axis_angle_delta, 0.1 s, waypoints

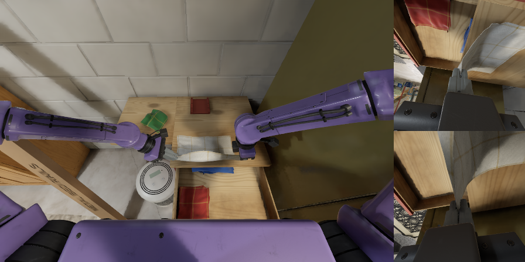R 361 -199 1010, 0 -21 -98, 100 0 0, 6. L 361 99 1008, 0 -61 -79, 100 0 0, 2. Base. Head 0 54. Camera 122 0 1530, 58 0 -81, 0 -100 0

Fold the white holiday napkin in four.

right position: 2.6 0.0 -0.3; gripper: 0.0
left position: 2.7 0.0 -0.4; rotation: 0.53 -0.85 0.07 0.3; gripper: 0.0
base: 0.0 0.0 0.0
head: 0.0 -0.1
